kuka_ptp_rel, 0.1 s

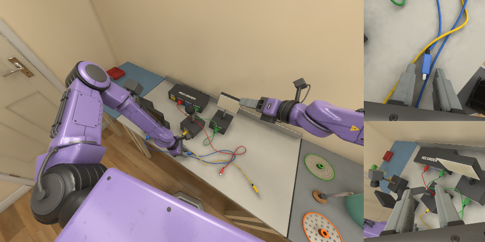R joints 155 36 24 122 54 -10 110, 528 -74 358, 51 70 -50, 49 -71 -50, 34. L joints 109 37 25 125 20 16 59, 377 113 24, 19 -47 -87, -93 -38 1, 30. Torso joints 824. Base. Camera 119 28 710, 54 22 -81, 38 -92 0

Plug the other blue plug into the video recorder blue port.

R: PTP_REL {A1 -0.26, A2 0.03, A3 0.20, A4 -0.04, A5 -0.01, A6 0.18, A7 -0.14}
L: PTP_REL {A1 0.00, A2 -0.07, A3 -0.01, A4 -0.10, A5 0.08, A6 -0.12, A7 0.03}
